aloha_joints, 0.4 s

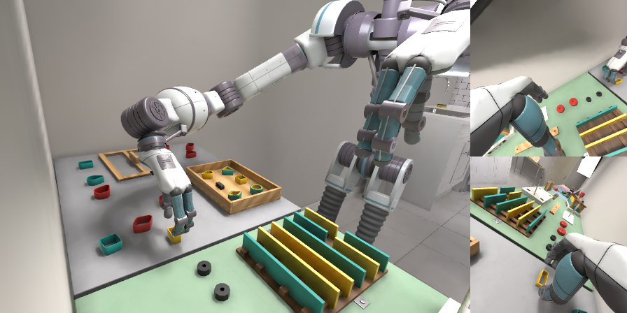R joints 63 27 -53 72 84 -72 -60, 752 -82 56, 0 0 -100, 5 100 0, 52, tips 21 22 153, 34 94 155, 9 94 154. L joints 58 61 -35 128 52 -90 50, 598 280 333, 0 0 -100, -100 0 0, 119, tips 22 14 152, 30 -130 154, 6 -130 154. Torso joints 547. Base. Camera 991 403 416, -61 -72 -34, -78 63 7
[1.008, 1.060, -0.619, 2.236, 0.914, -1.575, 0.866, 1.00, 0.022, 0.014, 0.152, 0.030, -0.130, 0.154, 0.006, -0.130, 0.154, 1.091, 0.479, -0.919, 1.248, 1.464, -1.259, -1.041, 0.43, 0.021, 0.022, 0.153, 0.034, 0.094, 0.155, 0.009, 0.094, 0.154, 0.547, 0.000, 0.000, 0.000]

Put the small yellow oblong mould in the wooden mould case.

[1.009, 1.060, -0.619, 2.236, 0.914, -1.575, 0.866, 1.00, 0.022, 0.014, 0.152, 0.030, -0.130, 0.154, 0.006, -0.130, 0.154, 1.073, 0.463, -0.926, 1.213, 1.443, -1.233, -1.061, 0.35, 0.021, 0.027, 0.153, 0.034, 0.089, 0.155, 0.009, 0.089, 0.154, 0.547, 0.000, 0.000, 0.000]
